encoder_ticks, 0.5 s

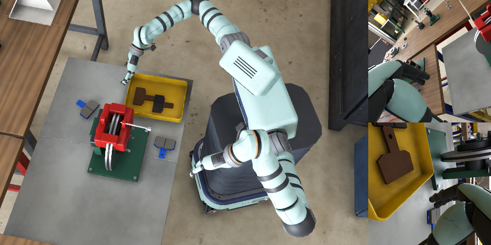R joints 22 79 -12 109 103 -50 -50, 535 -349 79, 49 -14 -86, 28 96 0, 81, tips 12 -10 103, 18 88 104, 4 88 105. L joints 161 101 -85 115 157 -129 96, 376 290 490, 0 0 -100, -100 0 0, 81, tips 13 10 103, 18 -89 104, 3 -90 105. Torso joints 139. Base. Camera 622 639 1628, -17 -41 -90, -97 24 7
2296,2941,1916,3289,3224,1478,1481,81,12,-10,103,18,88,104,4,88,105,3878,3198,1079,3356,3831,577,3140,81,13,10,103,18,-89,104,3,-90,105,139,0,0,2048

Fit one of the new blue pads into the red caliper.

2340,2948,1885,3284,3207,1464,1574,67,12,0,105,18,76,106,3,78,105,3878,3198,1079,3356,3831,577,3139,81,13,10,103,18,-89,104,3,-90,105,139,0,0,2048
